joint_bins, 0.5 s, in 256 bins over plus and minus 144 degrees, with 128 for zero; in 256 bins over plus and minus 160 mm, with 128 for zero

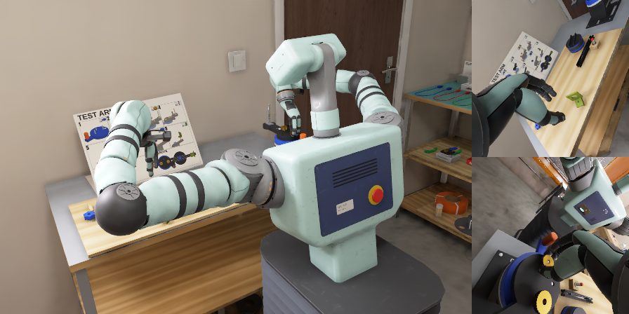R joints 103 61 -81 79 -98 139 10, 484 -217 157, 1 -1 -100, -95 31 -1, 17, tips 12 25 104, 18 54 105, 3 55 104. L joints 118 134 -84 135 137 -78 24, 341 359 229, 0 0 -100, -91 42 0, 32, tips 12 -17 105, 20 -62 106, 6 -62 105. Torso joints 191. Base. Camera -638 628 692, 80 -43 -41, -49 -87 -5

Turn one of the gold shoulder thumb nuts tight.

113 137 148 139 140 100 183 2 128 128 129 128 128 128 128 126 127 128 128 128 128 128 128 128 104 128 128 128 128 128 128 128 128 128 128 128 128 128
